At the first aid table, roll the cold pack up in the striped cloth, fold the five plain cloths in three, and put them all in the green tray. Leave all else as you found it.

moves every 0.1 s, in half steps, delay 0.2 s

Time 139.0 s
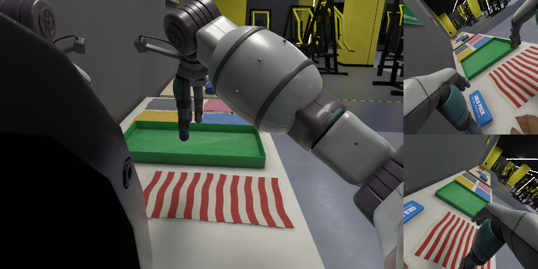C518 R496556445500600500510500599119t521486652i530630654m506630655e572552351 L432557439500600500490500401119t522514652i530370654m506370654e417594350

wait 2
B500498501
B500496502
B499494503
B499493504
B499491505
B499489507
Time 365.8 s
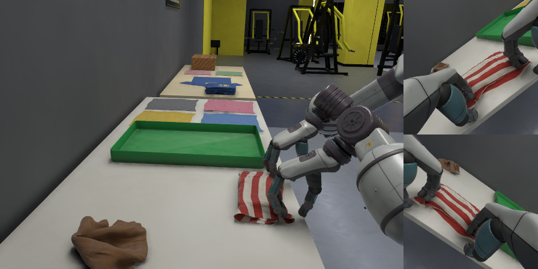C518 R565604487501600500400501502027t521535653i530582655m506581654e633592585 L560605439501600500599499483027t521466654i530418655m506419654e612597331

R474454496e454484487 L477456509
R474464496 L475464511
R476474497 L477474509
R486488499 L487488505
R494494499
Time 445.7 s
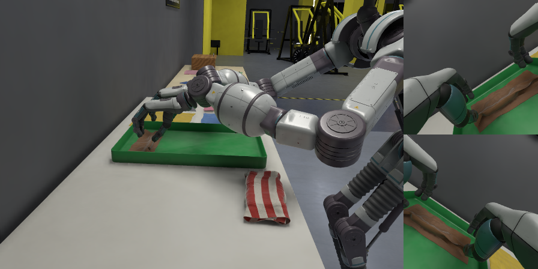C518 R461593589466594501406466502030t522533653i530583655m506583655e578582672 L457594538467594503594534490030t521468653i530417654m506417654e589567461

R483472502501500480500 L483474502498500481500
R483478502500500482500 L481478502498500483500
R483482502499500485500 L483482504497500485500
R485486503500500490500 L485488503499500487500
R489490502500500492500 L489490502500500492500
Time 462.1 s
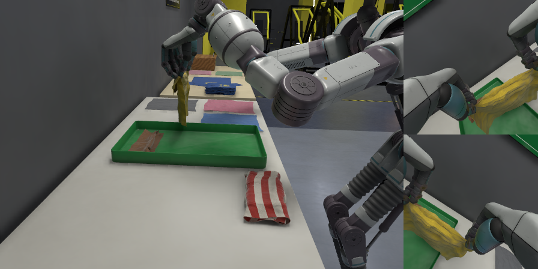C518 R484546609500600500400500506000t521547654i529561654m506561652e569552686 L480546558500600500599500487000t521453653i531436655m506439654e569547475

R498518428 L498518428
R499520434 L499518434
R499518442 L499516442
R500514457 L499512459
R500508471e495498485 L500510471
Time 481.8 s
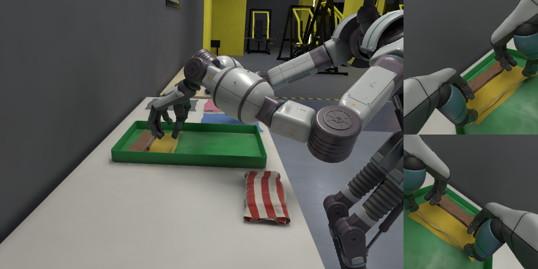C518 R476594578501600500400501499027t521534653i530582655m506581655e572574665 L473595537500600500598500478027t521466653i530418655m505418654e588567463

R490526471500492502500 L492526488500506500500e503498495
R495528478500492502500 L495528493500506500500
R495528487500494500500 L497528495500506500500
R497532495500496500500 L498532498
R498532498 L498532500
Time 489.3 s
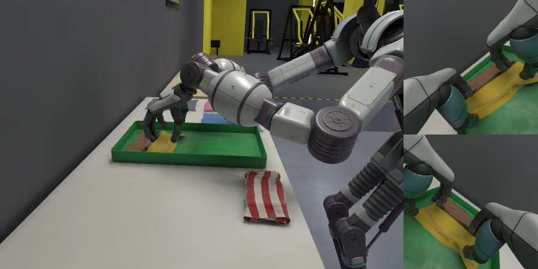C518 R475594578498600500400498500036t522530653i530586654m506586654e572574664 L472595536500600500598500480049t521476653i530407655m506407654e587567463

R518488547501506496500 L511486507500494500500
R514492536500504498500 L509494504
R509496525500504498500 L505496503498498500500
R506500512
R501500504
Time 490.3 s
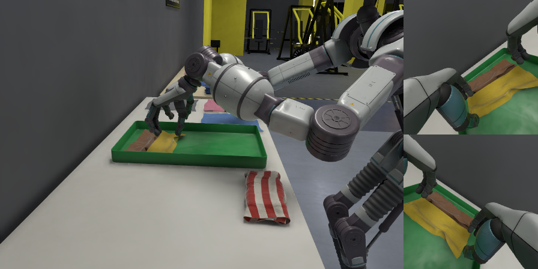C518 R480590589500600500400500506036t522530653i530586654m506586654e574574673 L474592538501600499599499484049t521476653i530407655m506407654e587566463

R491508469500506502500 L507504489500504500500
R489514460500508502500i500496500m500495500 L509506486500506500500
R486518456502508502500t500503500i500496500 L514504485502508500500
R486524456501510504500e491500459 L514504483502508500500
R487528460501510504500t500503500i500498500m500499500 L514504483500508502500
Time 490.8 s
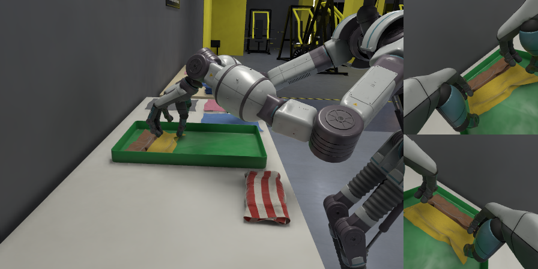C518 R477593581499600500401499510026t522534653i530581654m506580654e572575664 L476593535501600500598499480049t521476653i530407655m506407654e589566461

R491532467501510504500t499500500 L514506483500508500500
R493532478499510504500t500506499i500496499m500497499 L515506481500508500500e520490476
R495534485499510504500t500501500i500499500m500499500 L514506483502508500500
R498534491t500503500i500498500m500499500 L514504485502508500500
R500534498502502502500t500507498i500495499m500498499 L511504486500506500500
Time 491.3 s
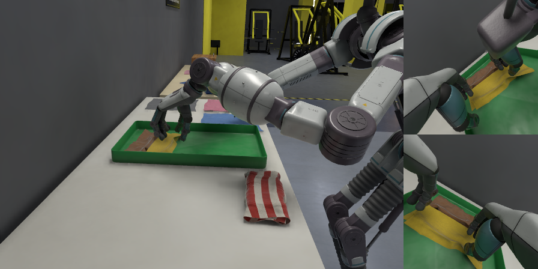C518 R474602573496600501402496520019t522539652i529577654m506578654e572577656 L480594530500600500596500473049t521476653i530407655m506407654e594565455

R500528500t500499500i500501500m500501500 L509502490500506500500
R500520502t500497501 L506504493
R500510500m500502501
hold
L500500500
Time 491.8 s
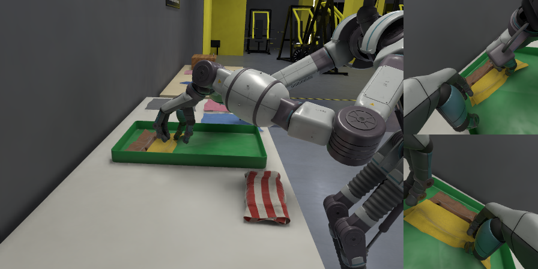C518 R474607573495600501402495520021t521538653i529578654m506579654e573580656 L482595528500600500595500469049t521476653i530407655m506407654e597564452

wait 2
R500502500
R500506500
R500508500
hold
R500504500
R500504500
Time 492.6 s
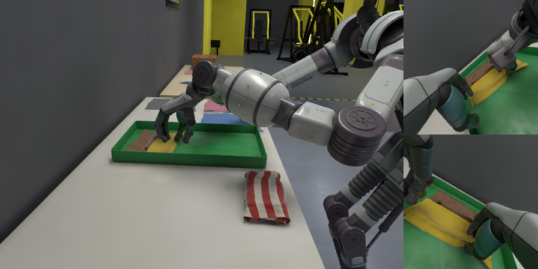C518 R474608573495600501402495520021t521537653i529578654m506579654e574580656 L482595528500600500595500469049t521476653i530407655m506407654e597564452

hold
R500504500
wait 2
R498504500t500499500
R498504502498500498500
R498504502499500496500
hold
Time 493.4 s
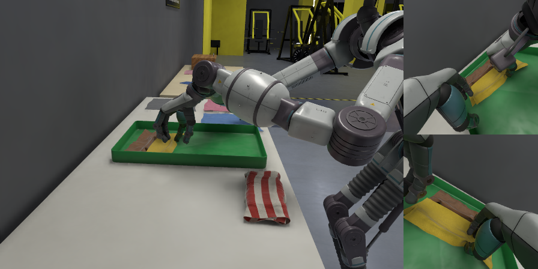C518 R474608573496600501402496520021t521537653i529578654m506579654e574580656 L482595528500600500595500469049t521476653i530407655m506407654e597564452

hold
hold
Rt500495501i501506501m500505501
Rt499490500i501510500m500510500
Rt500485500i501515500m500514500
Rt500482500i500517500m500517500
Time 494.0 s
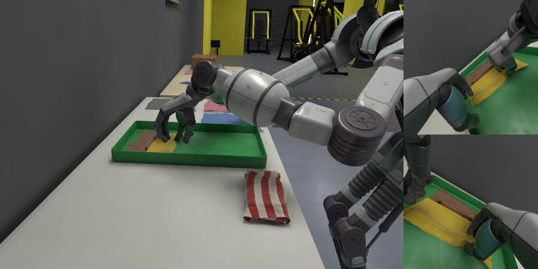C518 R474608574497600501402497520033t521532653i530585654m506585654e574580655 L482595528500600500595500469049t521476653i530407655m506407654e597564452

Rt500481499i500517499m500517499
R498502500500500498500t500485499i499507500m500513499
Rt500490499i499499500
Rt500497500i500495501m500501500
R500502500t500506501i500495501m500498501
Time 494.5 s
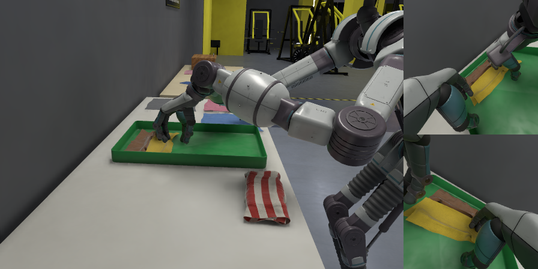C518 R474609573498600501402498520071t521511652i530601654m506605653e573580655 L482595528500600500595500469049t521476653i530407655m506407654e597564452

Rt500509501i500496500m500495501
Ri500496500m500493501
R500504500t500505500m500494500
Rt500504500i500498500m500495500
hold
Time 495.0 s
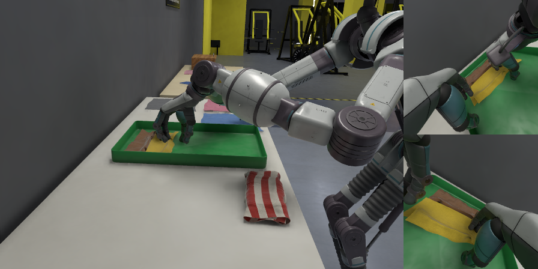C518 R474608573498600501402498520058t521518653i530595655m506597654e573580655 L482595528500600500595500469049t521476653i530407655m506407654e597564452

Rt500503500m500498500
R500502500
Ri500501500
hold
Rt500500501
hold
Ri500501500
R500498500t500499500m500501501 L500500502
R500488500t500498499m500501500 L499498506500498500500
R500472500 L497494512500496500500
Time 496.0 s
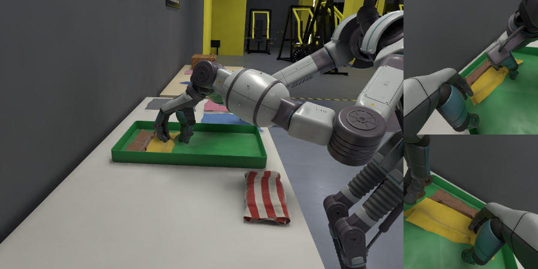C518 R474608573498600501402498520055t521521654i530596655m506596655e573580655 L482595528500600500595500470049t521476653i530407655m506407654e597564452

R500460502498498500500 L498492516498494500500
R505454507498496498500 L497490520498492500500
R511452517500492498500 L499490524500490500500
R518452529500488498500e499484541 L498488528500490500500
R529456544500488498500 L498490528500490500500
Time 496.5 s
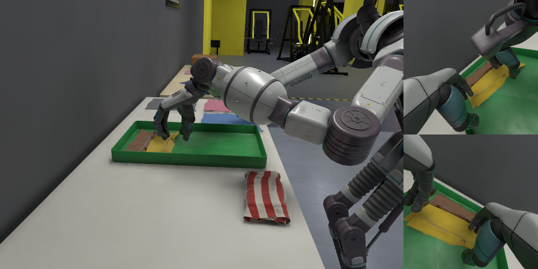C518 R475597575499600500401499516056t521519653i530596655m506596654e572577657 L482592533500600500597500476049t521476653i530407655m506407654e594565455

R535462553498488498500 L498488526500490500500
R538474556498490498500 L501494523500492500500
R534482551498492498500 L500494516500494500500
R528490539500494498500 L500496510500494500500
R519496525500496498500 L499498506
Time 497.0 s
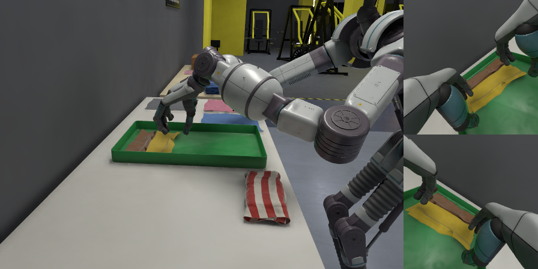C518 R484589588500600499400500507056t521519653i530596655m506596654e575577672 L481590539500600500599500483049t521476653i530407655m506407654e590566460

R508498512500498498500
hold
L500500500
hold
R503498507t500499500i500501500m500501500 L503498507t501504500i500497500m500496500
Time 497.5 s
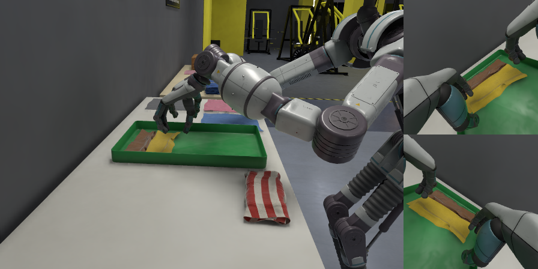C518 R486589590500600500400500506056t521519653i530596655m506596654e577577675 L481590539500600500599500484049t521476653i530407655m506407654e590566460

R510494519 L508494518t501505500i500496500
R519490535m500501500e510498535 L519490535
R527486551e515498551 L527484551i500498500
R534482565e523500561 L536480566498498500500
R542480577e532502567 L542478575
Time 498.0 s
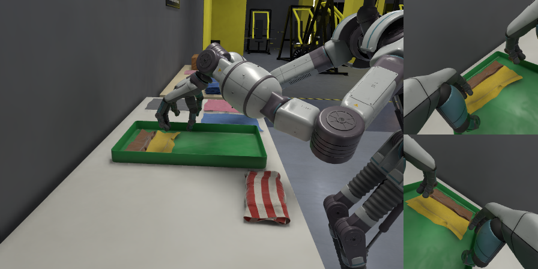C518 R489587597500600500400500506058t521519653i530597655m506597654e579577681 L485588546500600500599500484057t522481653i530403655m506403654e588567462

R545478582e537500572 L547478583
R549480583 L549482583500498498500
R549482581 L549486583
R549486581502500498500 L550486579
R551490581 L552490580e472506543
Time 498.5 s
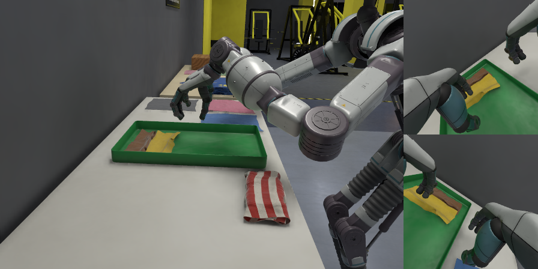C518 R501582617500600499400500506058t521519653i530597655m506597654e589578700 L497583566500600500599500486058t522481653i530403655m506403654e582569472

R552494580 L552492580498498500500
R554496580e559492575 L552494580
R554498580 L555498580
R556500578 L556500578
R556502577 L556502577
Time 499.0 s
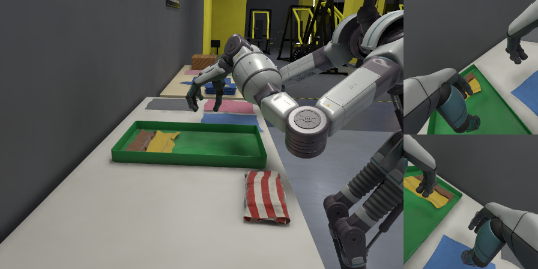C518 R515580638500600500400500506058t521519653i530597655m506597654e604577719 L510581586500600499599500487058t522481653i530403655m506403654e575572484

R556500577 L556502577e478512559
R558502577 L558502577e478512561
R560502577 L561502575e481514565
R561504575 L563504576e482516568
R558502571 L560502571e483510566
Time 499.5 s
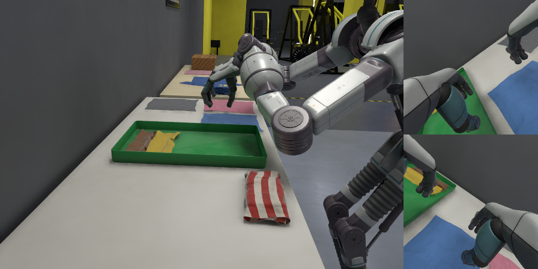C518 R532580659500600500400500506058t521519653i530597655m506597654e625573736 L527581608500600500599500487058t522481653i530403655m506403654e570577500

R554506562 L553504563e478490550
R544504551 L544504549e471468528
R533502536 L533502536e471456512
R520504521 L520504521e479466503
hold
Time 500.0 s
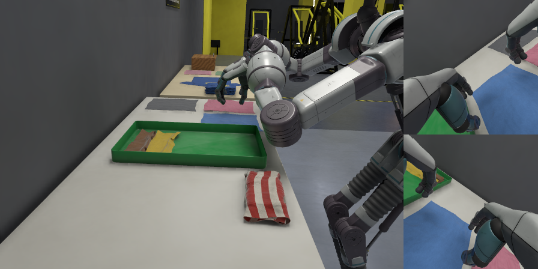C518 R544581672500600500400500506058t521519653i530597655m506597654e645563750 L539582622500600499599500487058t522481653i530403655m506403654e564572511

hold
R498500500
hold
hold
R494506501 L496506501
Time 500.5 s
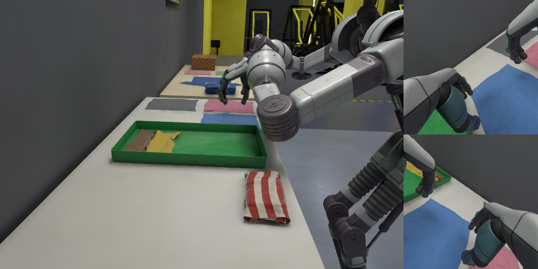C518 R544581673500600500400500506058t521519653i530597655m506597654e647562751 L539582622500600499599500487058t522481653i530403655m506403654e563570511

R487514503 L489512504
R477524503 L483524504502498498500
R470530505500498500500 L478530507
R468538507 L474540506500498500500
R468544507500498500500 L474544506500496500500
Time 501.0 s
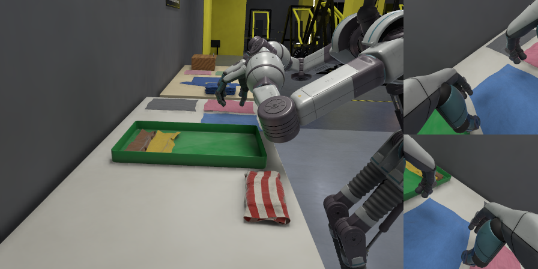C518 R539586674501600500400501505058t521519653i530597655m506597654e646565749 L536587623501600500599499488058t522481653i530403655m506403654e564572511

R472550506498498500500 L478548505e509514496
R476550505500496500500 L483548504502498500500e510514494
R485548503 L487550503502498500500e512516494
R489548502500498502500 L491552502
R494546501 L496546501500498500500
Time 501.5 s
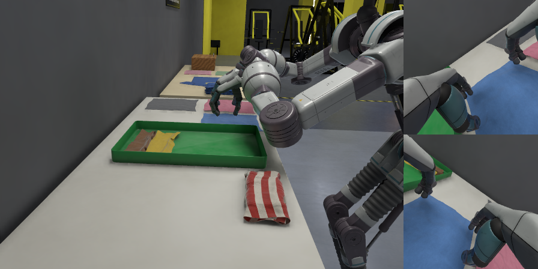C518 R533599675501600500400501503058t521519653i530597655m506597654e645570747 L531600624501600500600499491058t522481653i530403655m506403654e566576511

R498542500e510506500 L500540500500498500500
R500532500e508502500 L500530500
R502522500 L500524500
R502512498 L500512500
hold
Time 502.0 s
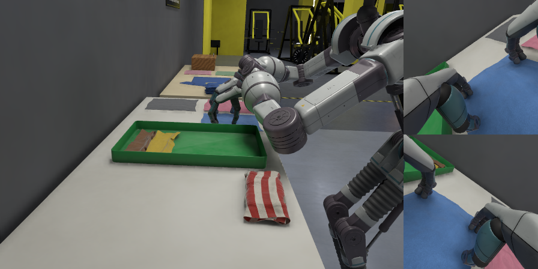C518 R533608675501600500400501502058t521519653i530597655m506597654e648572746 L531609625502600500600499491058t522481653i530403655m506403654e569580510

hold
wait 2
R500502500 L500502500
R500508500 L500508500
R500512500 L500512500
R500512500 L500512500
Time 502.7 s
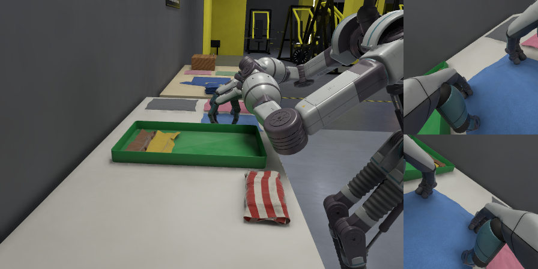C518 R533608675501600500400501502058t521519653i530597655m506597654e648572746 L531609625501600500600499491058t522481653i530403655m506403654e569581509

R500510500 L500510500
R500512500 L500510500
Ri500501500 L500510500m500499501
R500510502m500501501
Rt501500501 Lt499500501
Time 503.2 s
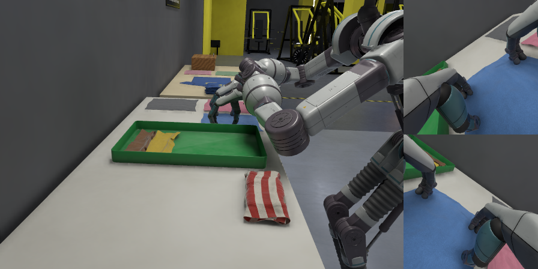C518 R533609675500600500400500502058t521519653i530597655m506597654e648573746 L531610625500600501600500491057t522481653i530403654m506403654e570581509

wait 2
R500510500t500503500i500497500m500497500 L502510500t500497500i500503500m500503500
R502510500t500505500i500495500m500495500 L504510501t500495500i500505500m500505500
R506508499 L506510499
R508508500t500505500i500495500m500495500 L506508499t500495500i500505500m500505500
R506508499t500505500i500495500m500496500 L506508499t500496500i500505500m500505500
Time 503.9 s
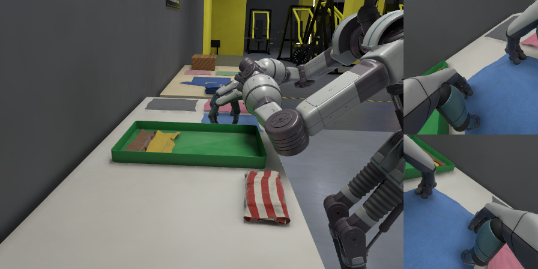C518 R533609675501600500400501502051t521522654i530593655m506593654e649572746 L531610625501600501600499491051t521478653i530406655m506407654e570582509

R506508501t500504500i500495500m500496500 L506508499t500496500i500505500
R506508501t500504500i500495500m500496500 L508508500t500496500i500505500m500504500
R508508500t500505500i500495500m500496500 L508508500t500496500i500505500m500504500
R508508500t500505500i500495500m500496500 L508508500t500496500i500505500m500504500
R508508500t500504500i500495500m500496500 L507508497t500496500i500505500m500504500
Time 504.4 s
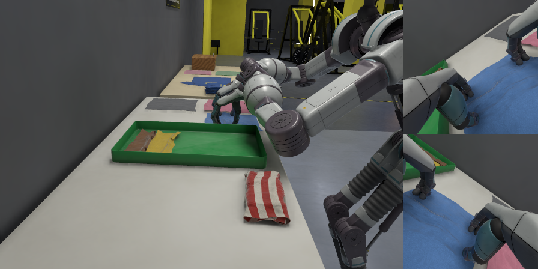C518 R535609675501600500400501502040t521527653i530587655m506587654e650572747 L533610624501600501600499491039t522472653i530412655m506413654e570582509

R506508501t501504500i500495500m500496500 L507510497t500496500i500505500m500504500
R506508501t501504500i500495500m500496500 L506510499t500496500i500505500m500504500
R508508502t501504500i500495500m500496500 L508508500t500496500i500505500m500504500
R508508502t501504500i500495500m500496500 L508508500t500496500i500506500m500504500
R508508500t500504500i500495500m500496500 L509510498t500497500i500506500m500504500
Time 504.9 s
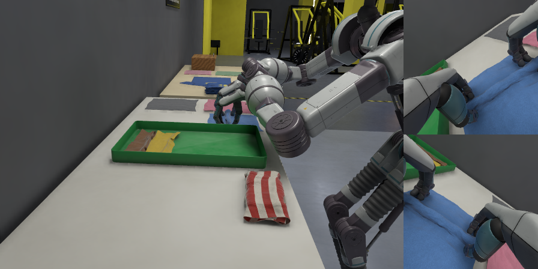C518 R537609675500600500400500502026t521534653i530580655m506581654e652571748 L535610624501600501600499491026t522466653i530418655m506419654e571583509

R508508500t500504500i500495500m500496500 L509508498t500497500i500506500m500504500
R508510500t500504500i500495500m500496500 L509508498t500497500i500506499m500504500
R508508502t501503500i500495500m500496500 L506508499t499497500i500506499m500504500
R506508501t501503500i500495500m500496500 L504508499t499497500i500506500m500504500
R502508500500500498500t500503501i500495500m500496501 Lt499498500m500504500
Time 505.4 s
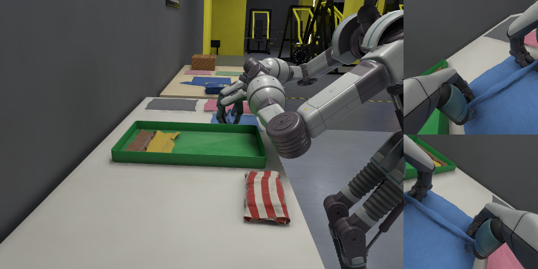C518 R538609675500600500400500502012t521541653i530572655m506575654e653570748 L537610624501600501600499491013t522459653i530427654m506425654e571583509

Rt500503501i500495500m500496501 L500508500t500497500i500504500m500504500
Rt500504500i500494500m500495500 Li500506499m500505500
R500510502t500506500i500494500m500495500 Lt500497500i500506500m500505500
Rt500506500i500495499m500495500 Lt500497500m500505500
R500508502t500502500m500495500 Lt500496500i500505499m500505500
